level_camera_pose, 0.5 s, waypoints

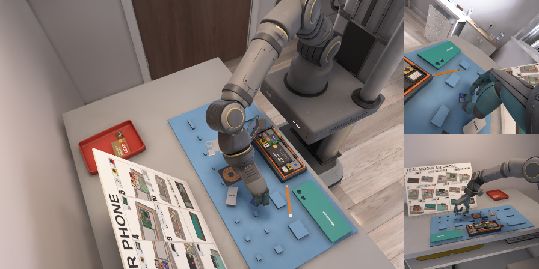R 101 631 281, 12 99 5, 37 1 -93, 3, tips 15 28 91, 15 51 92, 5 37 62. Base. Camera 1490, -3 81 59, 100 4 0
R525658320512599505537501407003t500500500i500500500m500500500 B500500500

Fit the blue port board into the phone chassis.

R525657320507599510580500440003
